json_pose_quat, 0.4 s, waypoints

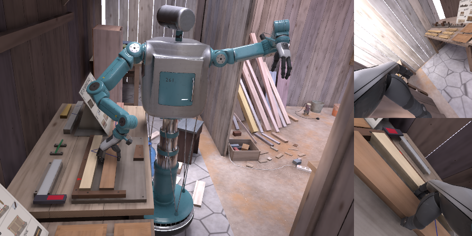R 431 -339 40, -12 13 -98, 0 -99 -14, 54, tips 14 12 125, 20 81 126, 4 81 125. L 386 435 500, 0 0 -100, -100 0 0, 96, tips 15 12 123, 21 -106 124, 4 -106 125. Base. Camera 1574 -244 788, -90 16 -41, 14 99 9
{"right": {"position": [0.431, -0.339, 0.040], "rotation": [0.068, -0.996, -0.005, 0.062], "gripper": 0.054, "thumb": [0.014, 0.012, 0.125], "index": [0.020, 0.081, 0.126], "middle": [0.004, 0.081, 0.125]}, "left": {"position": [0.386, 0.435, 0.500], "rotation": [0.001, 0.707, -0.707, 0.000], "gripper": 0.096, "thumb": [0.015, 0.012, 0.123], "index": [0.021, -0.106, 0.124], "middle": [0.004, -0.106, 0.125]}, "base": [0.000, 0.000, 0.000]}

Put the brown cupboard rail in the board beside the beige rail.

{"right": {"position": [0.432, -0.338, 0.039], "rotation": [0.070, -0.996, -0.006, 0.061], "gripper": 0.064, "thumb": [0.015, 0.005, 0.124], "index": [0.020, 0.088, 0.125], "middle": [0.004, 0.088, 0.125]}, "left": {"position": [0.387, 0.435, 0.500], "rotation": [0.000, 0.707, -0.707, 0.000]}}
